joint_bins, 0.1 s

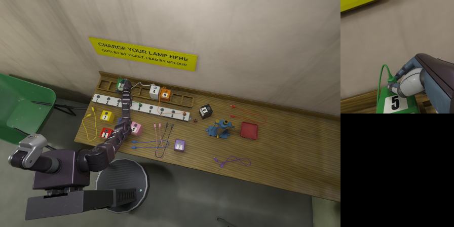R joints 37 15 -18 42 35 0 51, 714 -211 122, 71 55 -44, 67 -71 21, 1, tips 18 31 104, 13 51 106, 5 38 52, -9 36 47, -18 35 43. Torso joints 815. Base. Camera -108 -501 1387, 37 -3 -93, -12 -99 -1

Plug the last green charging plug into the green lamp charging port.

127 129 127 129 129 130 129 6 128 126 127 128 131 128 128 128 128 128 128 128 128 128 128 128 128 128 128
